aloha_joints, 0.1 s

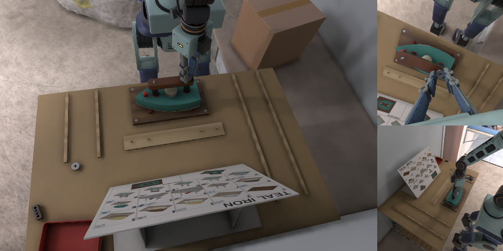R joints 10 4 7 140 -1 36 140, 323 -14 150, 0 0 -100, -62 79 0, 22. Torso joints 382. Base. Camera 795 -154 747, -43 16 -89, 20 98 7
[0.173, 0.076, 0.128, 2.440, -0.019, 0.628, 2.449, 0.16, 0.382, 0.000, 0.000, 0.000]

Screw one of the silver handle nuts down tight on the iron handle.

[0.172, 0.075, 0.127, 2.440, -0.018, 0.627, 2.468, 0.09, 0.382, 0.000, 0.000, 0.000]
